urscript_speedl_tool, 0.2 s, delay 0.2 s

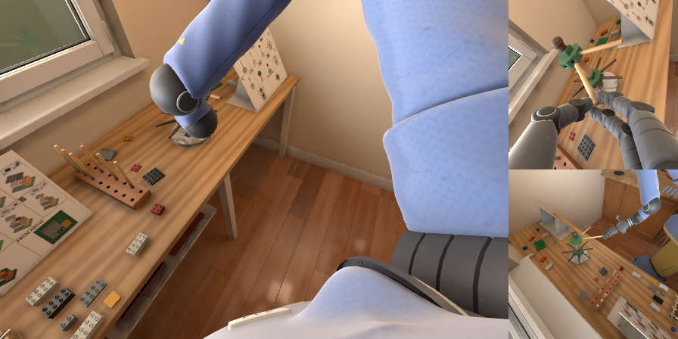R -206 448 596, -33 56 76, 81 58 -7, 0, tips 0 -11 175, 15 13 178, -15 2 175. Base. Camera 688, 0 76 65, 100 0 0

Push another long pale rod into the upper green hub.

speedl(in_tool([0.001, -0.013, 0.019, 0.02, 0.04, 0.02]), a=5)
rq_move(255)
set_thumb([0.000, 0.000, 0.000])
set_index([0.000, 0.000, 0.000])
set_middle([0.000, 0.000, 0.000])
set_base([0.000, 0.000, 0.00])
